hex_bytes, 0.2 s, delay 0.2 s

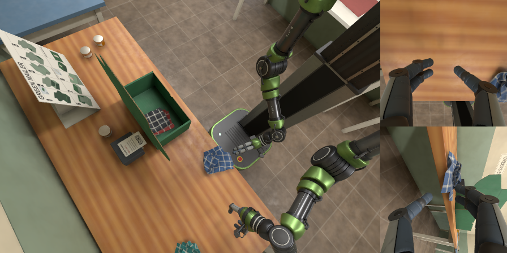R 368 936 184, -91 22 -36, -20 -98 -8, 43, tips 0 -31 145, 12 30 147, -12 30 147. L 292 820 -128, -14 98 -11, -53 1 85, 39, tips 0 29 146, 12 -28 146, -12 -28 147. Base. Camera 934, 11 94 32, 99 -12 0

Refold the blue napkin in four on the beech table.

80981B892800800800A71800800800800800800800800800800800800800800800AFC800800800800800800800800800800800800
